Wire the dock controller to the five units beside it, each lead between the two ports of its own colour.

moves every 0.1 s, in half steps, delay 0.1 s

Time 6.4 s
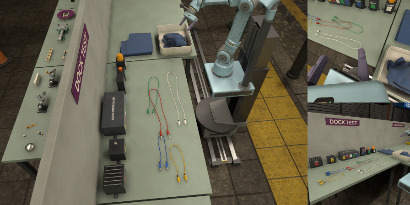C551 R536741615435561454443502582072e633694592

hold
B500503504
B500510514
B500520527
B501529540
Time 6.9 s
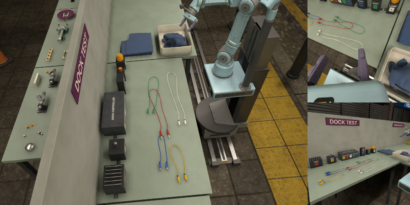C551 R535741610437561452441503581072e633694590

B502538552
B503545562
B506551569
B509554573
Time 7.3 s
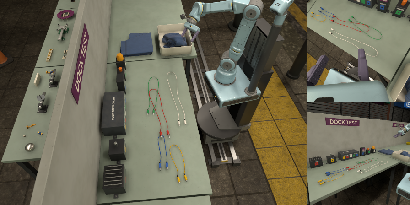C551 R536741576445561442429502570072e635694574

B512555575
B515553574
B517549571
B518544564
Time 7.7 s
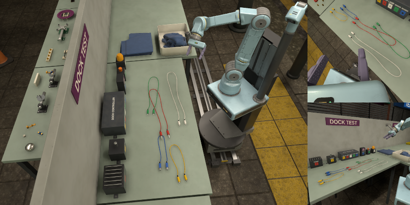C551 R541741535458561433416502555072e639694550

B518538557
B516529545
B508513532
B501502520
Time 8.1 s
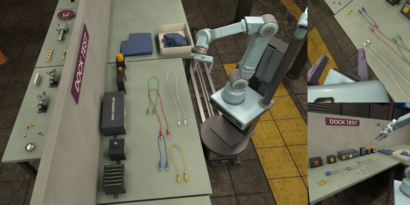C551 R548741499470561427408502539072e642694532

hold
hold
hold
hold
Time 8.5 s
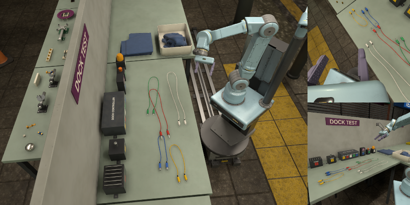C551 R550741496473561426407502536072e643694532

hold
hold
R500506500
R500520500e500518500
R500534500e500536500
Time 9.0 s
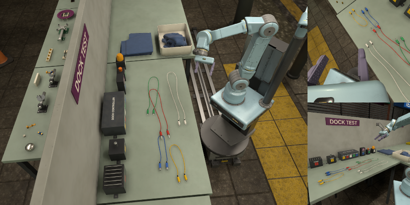C551 R550741496473561425407502536072e643693532

R500546500e500544500
R500552500e498542501
R500546500e500542500
R500540500e500542500
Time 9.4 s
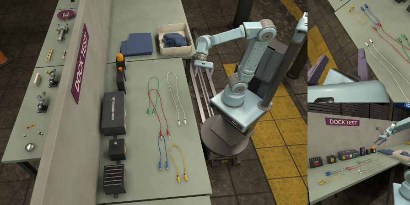C551 R550751496473561426407502536072e642702532

R500540500e500542500
R500542500e500542500
R500534500e502542499
R500518500e504532499
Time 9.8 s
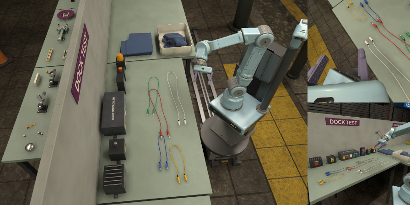C551 R550760496473561425407502536072e642711532

hold
hold
hold
hold
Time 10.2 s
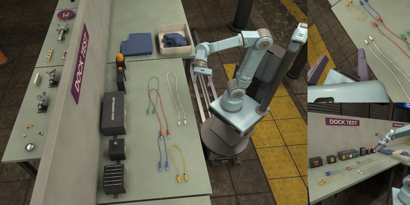C551 R550762496473561425407502536072e643715532

R497502499500500500460
R482512505500498500460
R462522508500496500460
R439534513500492500460
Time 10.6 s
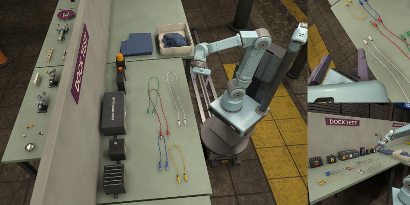C551 R547764497473561425406502535057e641715532

R424542516503490501500
R409550519503490501500
R405554519501488502500
R402558521500488500500
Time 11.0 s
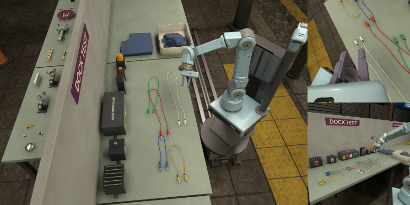C551 R530773500479562424404502528024e620714532

R403556523500488500500
R402556521501488502500
R406554521501490502500
R403554520501488502500
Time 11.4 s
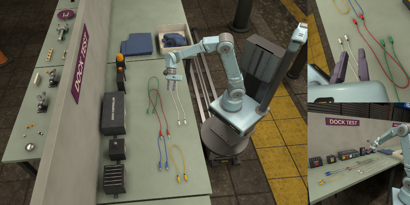C551 R509785505486562423402501519024e592721533

R402556521501488502500
R403558520501488502500
R407558518501488502500
R418558510501490502500
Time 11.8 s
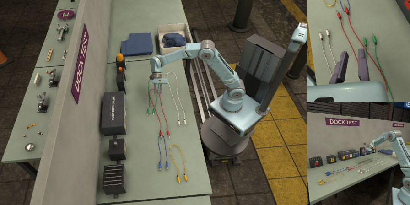C551 R490796509493563423401501510024e568734536

R433558503501490502500
R455550494501492502500
R472540490500494500500
R488526489500496500500
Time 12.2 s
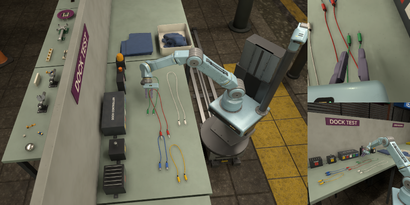C551 R475808510498564423400500502024e552749538

R496516493
R501504497501500502500
hold
hold
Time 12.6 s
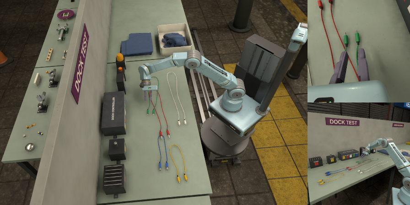C551 R473812509500564423400500500024e549752537

hold
R500500500
R501502497
R500510493
R500522488
R500534481
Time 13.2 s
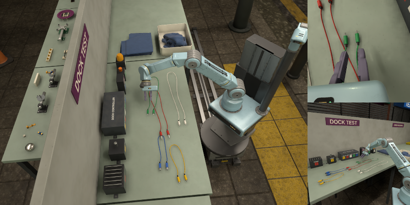C551 R473812508500564423400500500024e549752537

R499540477500502500500
R500540474
R501536476
R502530482
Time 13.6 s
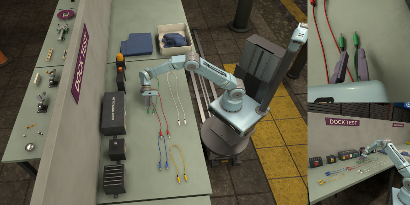C551 R473820504499564423400500501024e547754535

R503524486
R503518491
R504510495
R503506498500500500490
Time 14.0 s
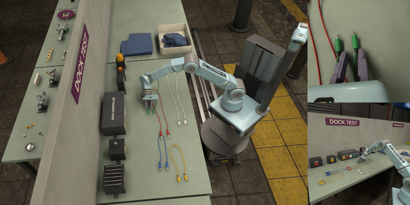C551 R474826500499564423400500501024e546756533

R502506499502500499477
hold
R501506497500500500500
hold
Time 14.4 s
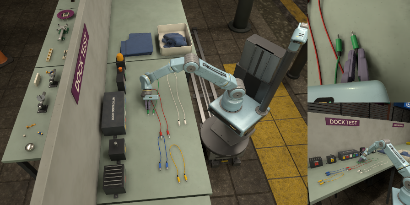C551 R474826500499564423400500501006e546756533

hold
hold
hold
R499484498502508499500
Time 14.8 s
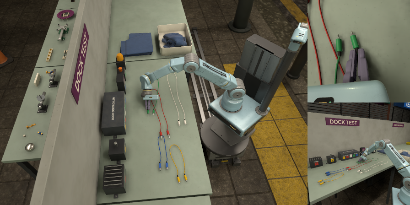C551 R474826500499564423400500501005e546756533

R496460498503518498500
R494436499504530499500
R492432503509540499500
R492440505514546496500
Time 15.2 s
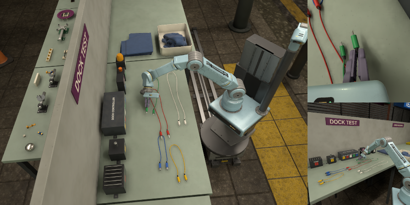C551 R473817500487566426402500518005e551749530

R492458505517550493500
R492478505517550493500
R492488505516550492500
R490496507512550492500
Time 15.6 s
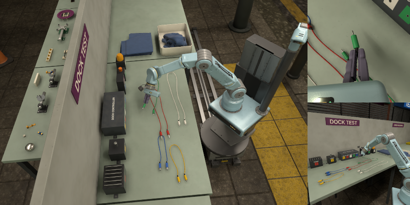C551 R472809501467574441413500549005e562739521

R492500505508554495500e530484461
R493500504502554499500
R492500505496552505500
R489504505493550512500
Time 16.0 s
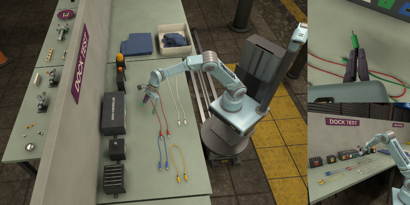C551 R470808502451578461438500579005e568735513

R489504505492550517500
R487504506494550520500
R483508507498550518500e505500485
R470516505499546513500
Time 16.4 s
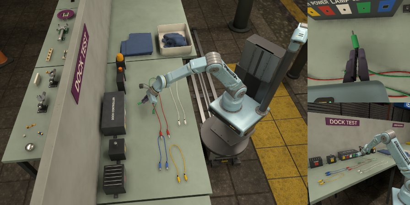C551 R467809503431569479472500596005e573734508

R457522504500538507500
R451518499501526504500
R453510495501514502500
R469502496
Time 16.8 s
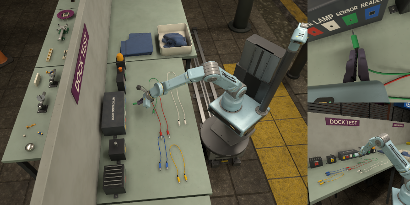C551 R459813504423564500500500600005e569740497

R484500498
hold
R499502498500500500500
hold
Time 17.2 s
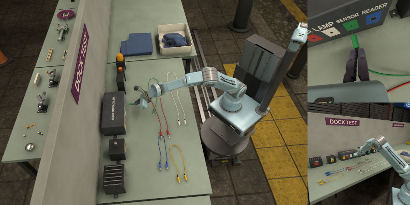C551 R454813504423564502502500600005e566745491

hold
hold
R496504501
R492506498
R492508498
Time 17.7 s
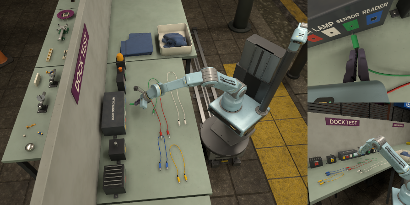C551 R454813504423564502502500600005e566746491

R493508497498502501500
R492508498
R492508498
R492506498501500502500
